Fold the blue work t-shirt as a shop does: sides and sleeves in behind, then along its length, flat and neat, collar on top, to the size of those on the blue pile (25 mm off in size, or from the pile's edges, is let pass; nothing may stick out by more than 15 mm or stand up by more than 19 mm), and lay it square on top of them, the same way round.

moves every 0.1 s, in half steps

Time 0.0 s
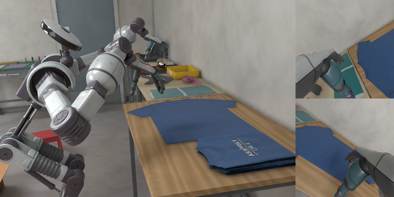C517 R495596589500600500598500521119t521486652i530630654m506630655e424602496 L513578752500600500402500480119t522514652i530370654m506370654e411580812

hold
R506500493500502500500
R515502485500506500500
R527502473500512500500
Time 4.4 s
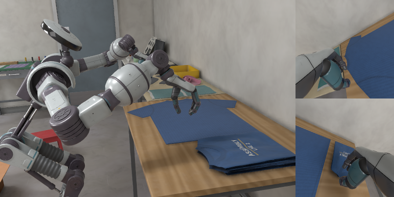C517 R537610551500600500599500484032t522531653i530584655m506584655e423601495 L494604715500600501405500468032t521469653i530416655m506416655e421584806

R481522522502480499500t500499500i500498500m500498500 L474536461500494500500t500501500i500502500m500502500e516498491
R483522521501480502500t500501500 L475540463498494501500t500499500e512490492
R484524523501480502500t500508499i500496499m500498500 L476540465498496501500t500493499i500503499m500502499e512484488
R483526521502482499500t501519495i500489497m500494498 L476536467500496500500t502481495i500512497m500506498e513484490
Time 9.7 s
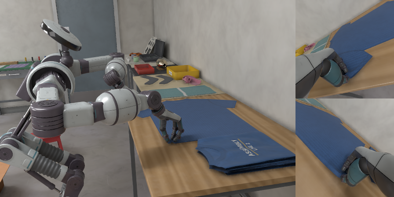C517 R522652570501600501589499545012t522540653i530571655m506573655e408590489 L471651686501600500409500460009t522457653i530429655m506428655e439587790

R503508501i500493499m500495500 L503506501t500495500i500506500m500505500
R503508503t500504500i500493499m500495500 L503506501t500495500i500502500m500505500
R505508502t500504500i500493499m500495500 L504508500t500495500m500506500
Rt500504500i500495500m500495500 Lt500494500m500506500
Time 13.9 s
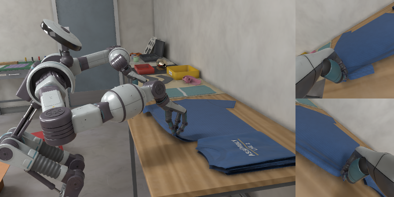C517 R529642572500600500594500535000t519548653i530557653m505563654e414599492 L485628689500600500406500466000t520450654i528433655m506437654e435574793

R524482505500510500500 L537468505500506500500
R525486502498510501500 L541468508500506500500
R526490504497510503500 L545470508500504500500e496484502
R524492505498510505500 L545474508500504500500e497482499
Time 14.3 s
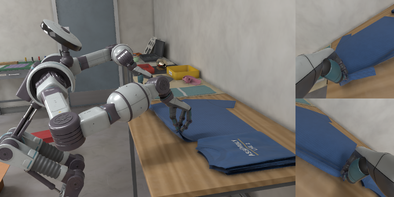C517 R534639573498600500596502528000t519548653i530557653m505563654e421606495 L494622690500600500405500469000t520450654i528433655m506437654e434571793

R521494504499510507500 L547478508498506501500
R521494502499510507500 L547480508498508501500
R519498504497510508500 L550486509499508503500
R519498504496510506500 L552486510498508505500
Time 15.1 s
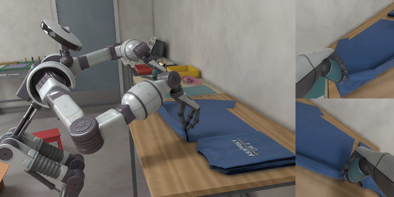C517 R542638574485599498598515514000t519548653i530557653m505563654e436615505 L516616694491600498402491481000t520450654i528433655m506437654e437570791

R519504504500506509500 L554500509499508507500
R521502504500506509500 L554500509497508508500
R517506503498506510500 L552508510498508510500
R517506503498506510500 L552514510498506510500
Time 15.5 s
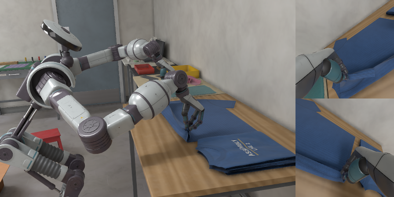C517 R546639575478598498597522509000t519548653i530557653m505563654e443618511 L527617696484599498402484487000t520450654i528433655m506437654e440572787

R518506501498508510500 L554518509498506510500e522504475
R518506501498508510500 L553522507499506512500
R516506502500506509500 L552524508500508511500
R515508504500506509500 L550530509500508509500
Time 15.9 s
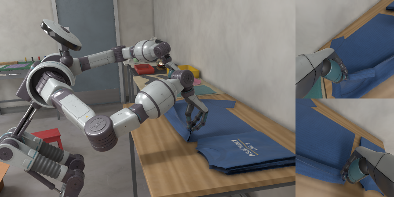C517 R549640575471596499596529504000t519548653i530557653m505563654e449618516 L538621698475597498404475492000t520450654i528433655m506437654e446574781

R514508502499506512500 L550528509498506510500
R514508502500506511500 L547528508499506512500
R514508502500506511500 L544530507500506511500
R513510501500506509500 L544532505500506511500
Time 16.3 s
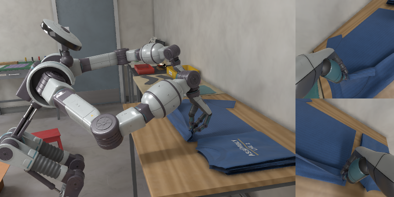C517 R552642576463593501593537499000t519548653i530557653m505563654e454619521 L548628700466594499406466497000t520450654i528433655m506437654e451578774

R514510502500506509500 L542534506500506511500e526510460
R513510501500506511500 L540538506499506512500
R512512501500506511500 L540540506501506513500
R512512501500506509500e516490512 L537542505501504513500
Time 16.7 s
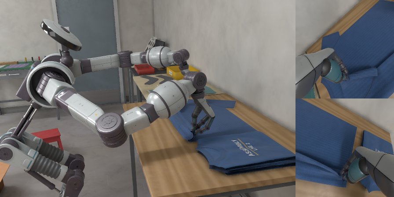C517 R554644576456590503590544495000t519548653i530557653m505563654e458619525 L556636701457590500410457501000t520449654i528433655m506437654e458581764

R511512500500506509500e515484509 L534540502500504511500
R508510499500506509500e513486510 L528536503500504509500
R505508502501504506500e510492509 L521530502501504506500
R504506500500502504500 L514522502502504504500
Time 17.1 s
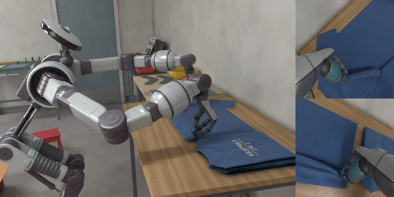C517 R556646576451587505586550492000t519548653i530557653m505563654e461617527 L561643702451587501413450503000t520449654i528433655m506437654e462585754

L507512501501502502500
hold
hold
R500500500
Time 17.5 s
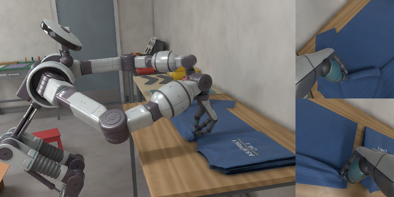C517 R556646576450587504586550492000t519548653i530557653m505563654e461616528 L561644702450587502413450504000t520449654i528433655m506437654e463586752

hold
hold
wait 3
R503502501501500502500 L504502500500502504500
R505504502502500504500e508488503 L509506500501502508500
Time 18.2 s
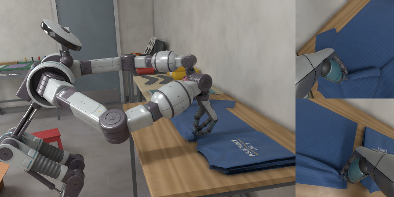C517 R556647576450586504586550492000t519548653i530557653m505563654e462617528 L562644702449586502414449504000t520449654i528433655m506437654e464586751

R510508502501500506500e511482506 L514512498500504511500
R511510500501500508500e513484510 L516516502501504513500
R512510501502500510500 L519516503502504514500
R512508501501500508500 L518516501502504514500
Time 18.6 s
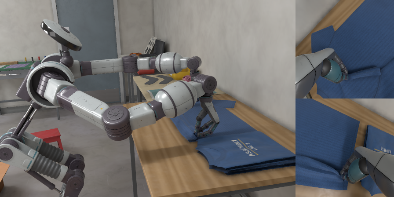C517 R558648576445583505583556493000t519548653i530557653m505563654e465614530 L565647703441581504419441506000t520449654i528433655m506437654e468587739

R510508502501500506500 L514512498501504513500
R507508501500500504500e510490509 L509508500501504508500
R504502500499500503500
R500498500 L501500502503502501500
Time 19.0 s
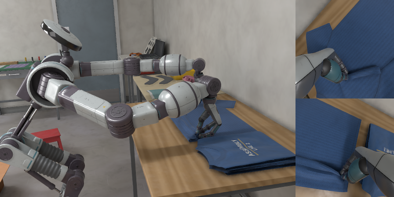C517 R560650577441581505580559493000t519548653i530557653m505563654e467612533 L566649702436577505424436507000t520449654i528433655m506437654e471588725

hold
hold
hold
hold
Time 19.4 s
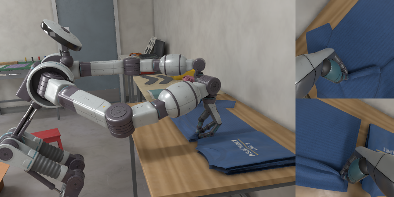C517 R560650577441581505581559493000t519548653i530557653m505563654e467612533 L566649703436577506424436507000t520449654i528433655m506437654e471588724

hold
R504496500t506531487i499483492m501491495 L504496500t505467485i501521490m500509495
R509492500t504514494i500502500m501502498 L509492500t503486493i502507496m500498498
R512490501t503493499i500516501m500514500 L512490497t502508499i503490500m500486500
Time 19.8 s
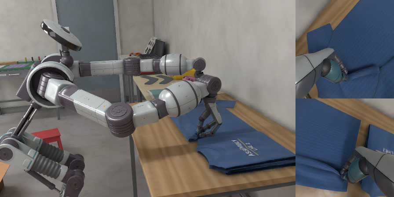C517 R560649577441581505581559493000t519548653i529558653m505564654e468612533 L567648703436577506424436507000t520449653i526432655m505437654e471587720

R512492501499500498500t502485501i500518501m501518501 L513492499499500498500t502517500i504485500m501486500
R513492501t503482501i500520500m500518501 L514492498500500496500t501520501i502484500m500482501
R513492499500500496500t500488501i500514500m500509500 L512494501t500514501i500491500m500490501e502494436
R512494501t500496500m500502500 L506496499t500504500i500498500m500495500e498494437
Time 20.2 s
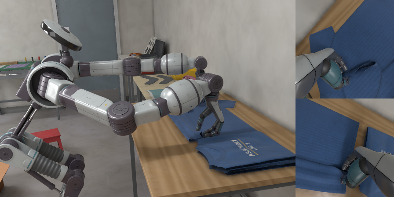C517 R563647577443582505582557492028t522533653i530579654m506583654e469611535 L570646703437578505422437507029t522467653i530417654m506418654e472586709

R511496500 Le497498458
R509496500499500498500t500501500 L500500500m500501500e496500482
R503498501 Le498500495
Le498498501
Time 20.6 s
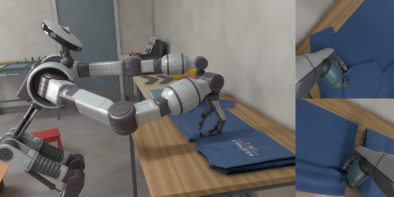C517 R565646577444583505582556492028t521533653i529582654m506582654e470611536 L570646703437578506423437507028t522466653i530418654m506418654e472586703

Le498500501
Le497500499
Le497500499
Le498500501
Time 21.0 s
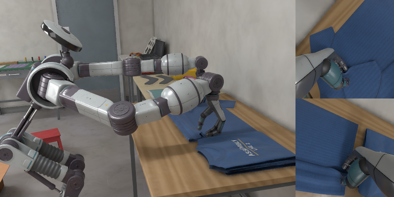C517 R565646577444583505582556492028t521534653i529582654m506582654e470611536 L570646703437578506423437507028t522466653i530418654m506418654e472586703

Le498500501
Le497500499
Le497500503
Le498500501
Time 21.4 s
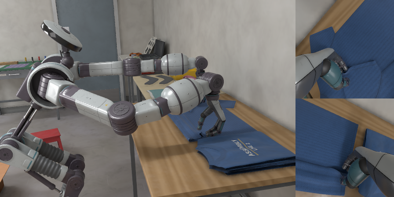C517 R565646577444583505582556492028t521534653i530582654m506582654e470611536 L570646703437578506423437507028t522466653i530418654m506418654e472586703

Le497500499
Le497500499
hold
hold
R507500501501500497500 L507498501498500496500
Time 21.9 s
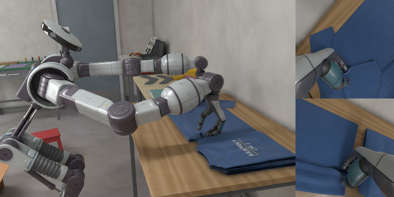C517 R565646577444583505582556492028t521534653i529582654m506582654e470611536 L570646703437578506423437507028t522466653i530418654m506418654e472586703

R515498500499500494500 L516496502499500492500
R520496500498500490500 L522494501500500489500e497506563
R521496502500500489500 L522492499499500487500
R522494506499500487500 L520494506498500486500
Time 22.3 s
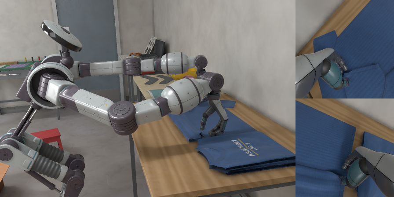C517 R569646577449586505586551492028t521534653i529582654m506582654e470610536 L574645703443582506418443507028t522466653i530418654m506418654e472586713

R524492505499500483500 L521490504496500482500
R522490501498500481500 L521486504496500480500
R517486503498500481500 L518484507495502478500
R514482507498500481500 L517484508497502477500
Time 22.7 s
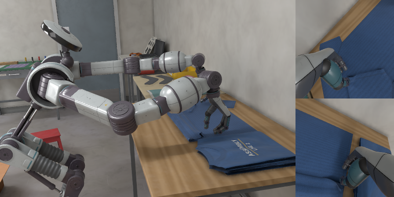C517 R574644578460592504591540492028t521534653i529582654m506582654e469610535 L580642704456589504411455509028t522466653i530418654m506418654e470588729

R512480508500498480500 L516484511497502477500
R510476509500498480500 L513482510495502478500
R510472507498498481500 L511482510496502480500
R509468509498498481500 L510482513497502479500
